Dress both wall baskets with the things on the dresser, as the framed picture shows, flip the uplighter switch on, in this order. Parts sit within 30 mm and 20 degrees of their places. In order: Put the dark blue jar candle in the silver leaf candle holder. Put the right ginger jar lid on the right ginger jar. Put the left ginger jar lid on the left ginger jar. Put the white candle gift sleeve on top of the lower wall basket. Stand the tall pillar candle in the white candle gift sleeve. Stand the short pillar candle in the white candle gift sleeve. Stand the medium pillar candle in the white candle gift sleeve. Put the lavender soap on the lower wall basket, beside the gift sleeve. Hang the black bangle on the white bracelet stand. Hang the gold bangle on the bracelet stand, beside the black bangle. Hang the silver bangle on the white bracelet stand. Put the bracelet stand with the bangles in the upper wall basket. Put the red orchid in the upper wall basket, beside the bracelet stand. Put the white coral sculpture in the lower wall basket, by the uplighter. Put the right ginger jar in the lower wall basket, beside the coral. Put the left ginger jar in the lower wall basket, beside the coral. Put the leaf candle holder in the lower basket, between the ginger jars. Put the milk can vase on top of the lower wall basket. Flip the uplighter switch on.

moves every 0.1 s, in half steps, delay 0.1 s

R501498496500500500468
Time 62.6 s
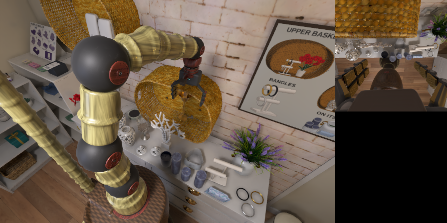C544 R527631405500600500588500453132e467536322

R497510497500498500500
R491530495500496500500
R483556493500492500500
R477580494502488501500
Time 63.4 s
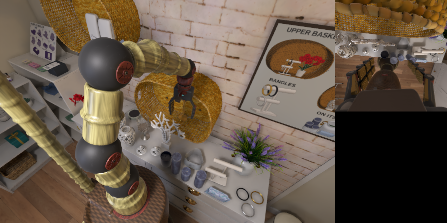C544 R520656404500600499593500464100e468538325

R471604492502484499500
R471604492502484499500
R472604490502484501500
R472604488502484501500
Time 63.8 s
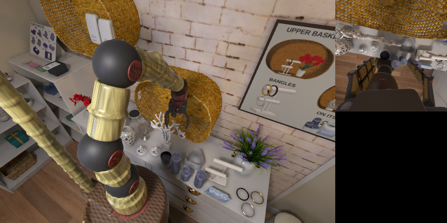C544 R514678403500600500597500474100e471541332

R472604488502484501500
R471604486502484501500
R471602484502486501500
R472602482500490500500
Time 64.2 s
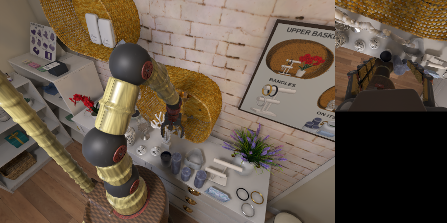C544 R508701400500600500599500486100e476547342

R472602482500492500500
R472602482502492501500
R474596481502492501500
R477590479502492499500
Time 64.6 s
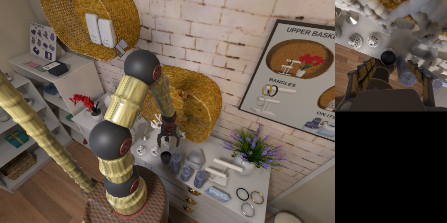C544 R502723397500600499600500492100e481557356

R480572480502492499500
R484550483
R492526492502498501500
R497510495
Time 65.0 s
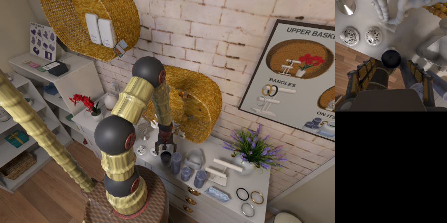C544 R498737394500600500600500496100e484567365

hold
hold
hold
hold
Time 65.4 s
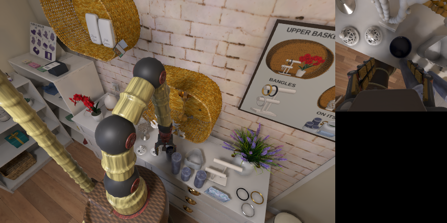C544 R498738394500600500600500496100e485568366

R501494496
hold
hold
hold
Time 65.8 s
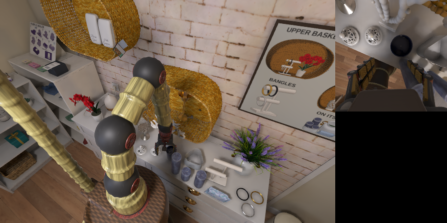C544 R498737394500600500600500496100e485567366

R511496507500508500500
R521494516500516500500
R530492527500526500500
R535494530500532500500
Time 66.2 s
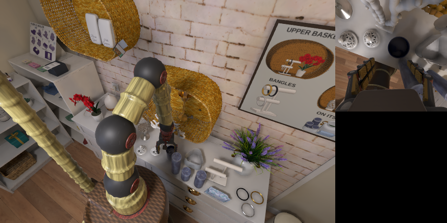C544 R500737396500600500599500489100e486568366

R533494532500538500500
R526496526500540500500
R518496517500538500500
R511498511502532501500
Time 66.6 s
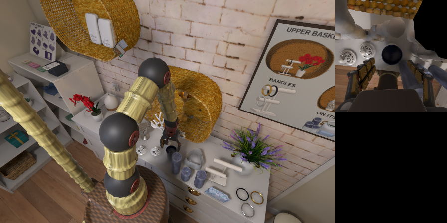C544 R506737403500600499593500462100e488569368

R506498508502524501500
R503498503500518500500
hold
hold
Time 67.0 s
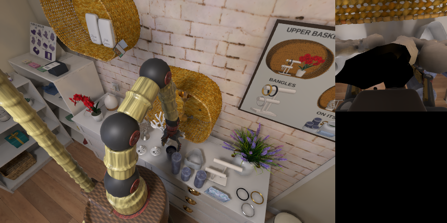C544 R508737404500600500585500447100e489570369

R501498498
hold
R501500498
R502512499
R502528501
R502538501
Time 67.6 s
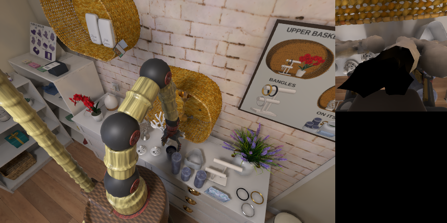C544 R508738405500600500585500447100e490571370

R502538501
R501532498
R501526496
R501514496
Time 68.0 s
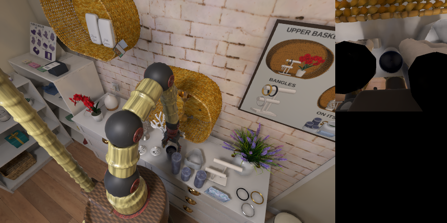C544 R508746405500600499585500447100e492577375

hold
R501496498
hold
R501496498502500501473
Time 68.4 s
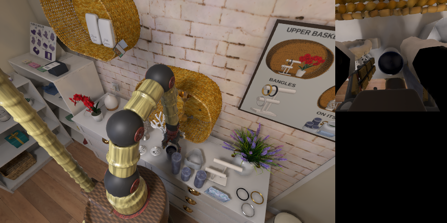C544 R508748405500600500585500447100e493579376

hold
hold
hold
hold
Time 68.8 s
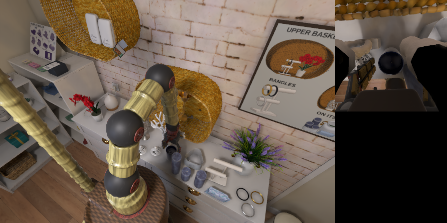C544 R508748405500600500585501447100e493579375

hold
hold
hold
hold
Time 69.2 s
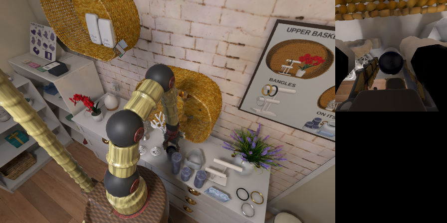C544 R508748405500600500585501447079e493579375

hold
R501498498500500500492
hold
hold
hold
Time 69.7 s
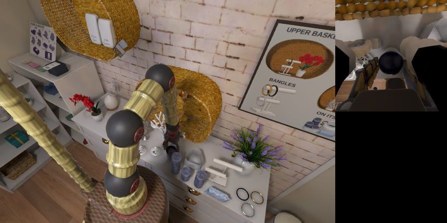C544 R508748405499600500585501447079e493579375

hold
hold
R496476491
R492450485
R486418484
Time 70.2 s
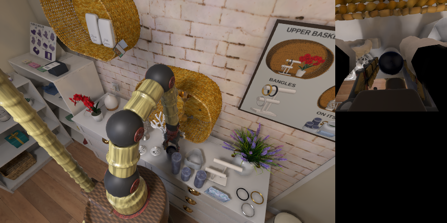C544 R508747405499600500585500447079e493578375

R478398484
R464396496500496500500
R449404511500490500500
R439410527500486500500
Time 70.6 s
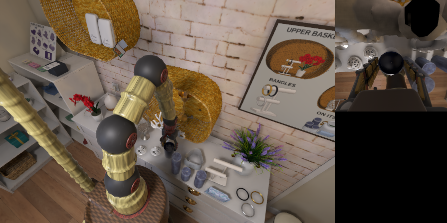C544 R503729402500600501585501448079e484564363

R432412538500486500500
R427412538499486502500
R427410538499486502500
R428410536501486502500
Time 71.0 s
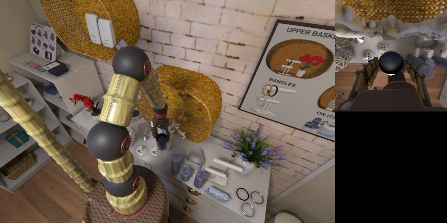C544 R489712409500600500590500457079e472553355

R427412538502486501500
R426416542502486501500
R422422549499488502500
R420432559499488502500
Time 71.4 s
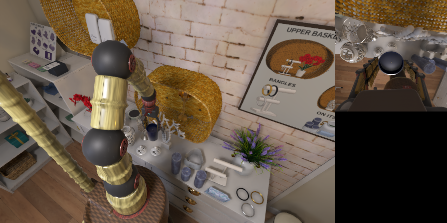C544 R474695417501600500594499466079e463547347

R418444565501488502500
R416456573501490502500
R416468575501490502500
R416480581502492501500
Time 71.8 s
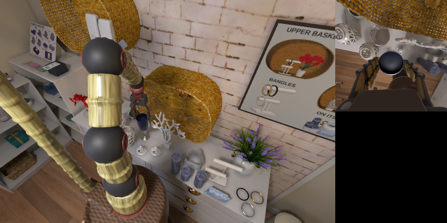C544 R457684430500600500596500474079e457546350

R420492582502494501500
R427502580501496502500
R437510574503496503500
R454512556
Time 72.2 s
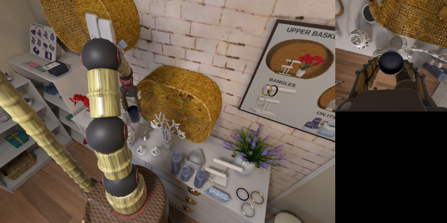C544 R440683447500600499598500478079e451551362

R469506537
R485498517
hold
hold
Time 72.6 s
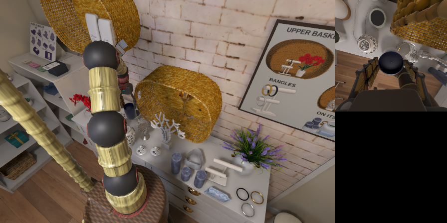C544 R432686456499600500598501479079e448556369

hold
R519500491
R540506482500502500500
R562510471
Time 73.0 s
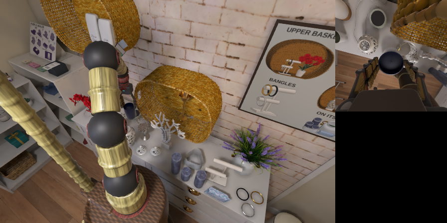C544 R433686456499600501598501479079e448556369

R570508469500502500500
R565500480
R554490498499500498500
R538488512
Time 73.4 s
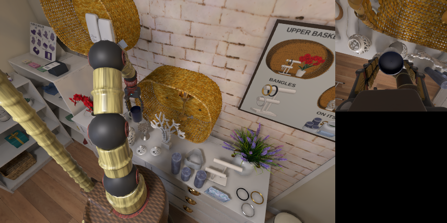C544 R447689451499600501598502478079e454554366

R527494516501498498500
R514510508
R506524500
R502538494
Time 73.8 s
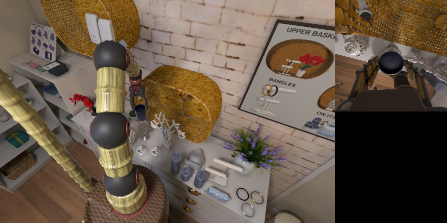C544 R453689454500600500598500479079e456556369

R501542496
R501546498
R501548498
R501548496
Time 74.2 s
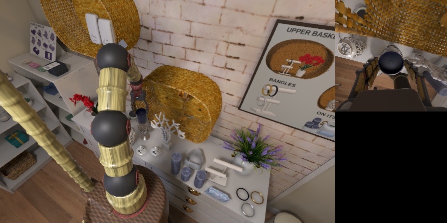C544 R453699454500600501598500479079e456560373

R501546496
R501540496
R501532496
R501514498
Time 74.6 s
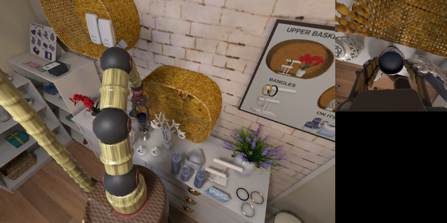C544 R453710454500600500598500479079e456565379

R501502496
hold
hold
hold
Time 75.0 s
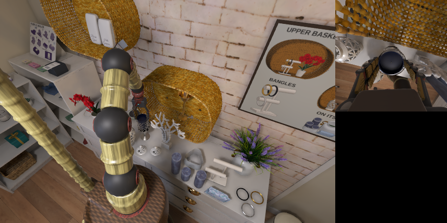C544 R453713454500600500598500479079e456567380

R501496496500500500510
R501496496500500500509
hold
hold
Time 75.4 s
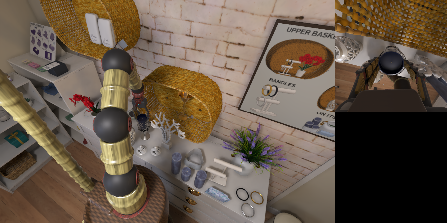C544 R453714454500600500598500479079e456567380

hold
hold
R501498498
hold
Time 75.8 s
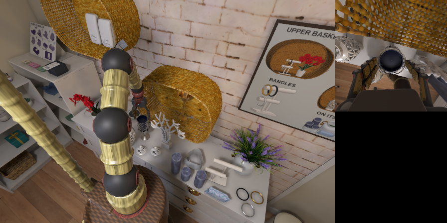C544 R453713454500600500598500479088e456566380

hold
hold
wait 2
R502496494
hold
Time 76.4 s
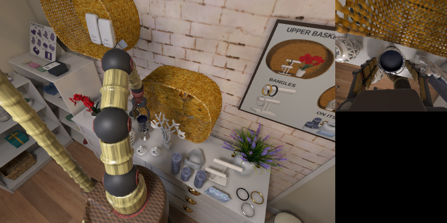C544 R453713454500600500598500479088e456567380

hold
hold
R501476498
R499458496500500500460
R496454482500498500460
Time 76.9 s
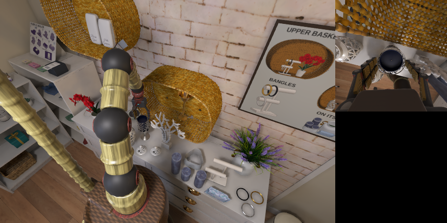C544 R453712454500600500598500479088e456566380

R494470461500498500460
R490484437500496500500
R489496416500496500461
R501512405
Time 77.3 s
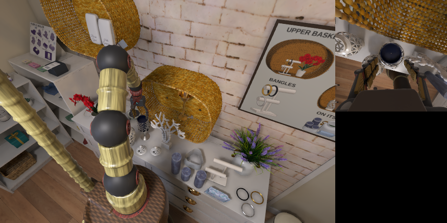C544 R452706447500600501598500481079e455560372

R518526403
R539542409498504501500
R554554415498506501500
R560564425498510499500
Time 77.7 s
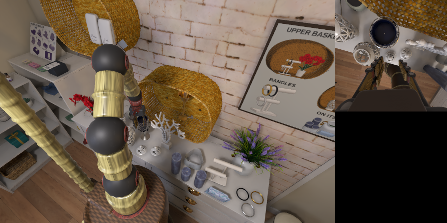C544 R455711428500600501598500481046e457557364

R561570436501510498500
R560580454501510498500
R559586472500510500500
R555586496500508500500
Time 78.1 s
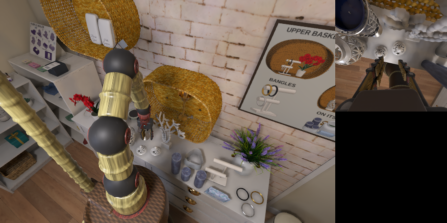C544 R467726415500600500597500474046e463562368

R547580511501506498500
R533562515501504498500
R522540512
R511518505
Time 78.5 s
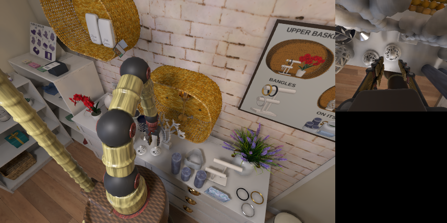C544 R477743416499600500595500469046e471575380

hold
hold
hold
hold
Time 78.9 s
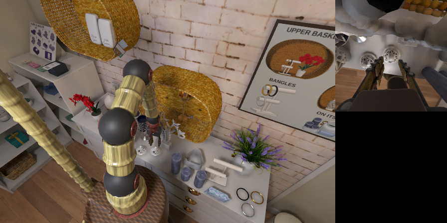C544 R478746417500600500595500469046e472577382

hold
R500496500
R500496500
hold
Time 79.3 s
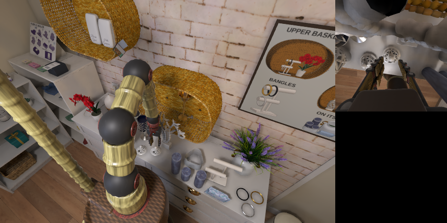C544 R478746418500600500595500469046e472577382

R501498498
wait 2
R502514499
R503532497
R501544496
